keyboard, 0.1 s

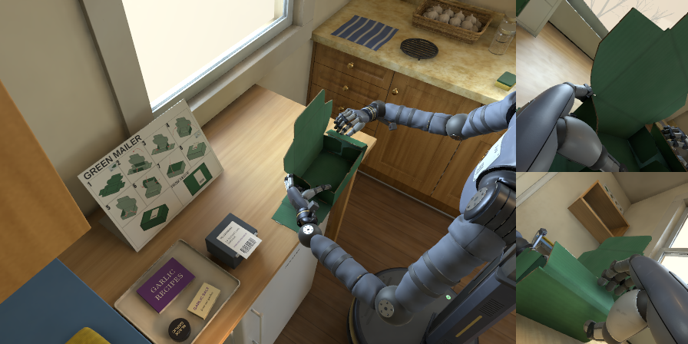R 317 997 1038, -71 45 -54, -31 -89 -33, 53, tips 15 13 124, 21 81 125, 4 81 125, -13 81 121, -28 83 109. L 172 1002 831, 53 6 85, 85 1 -53, 96, tips 24 27 116, 22 -121 117, 4 -108 125, -10 -40 66, -23 -39 59. Base. Camera 1957, 0 76 65, 100 0 0

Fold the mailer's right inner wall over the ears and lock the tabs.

-
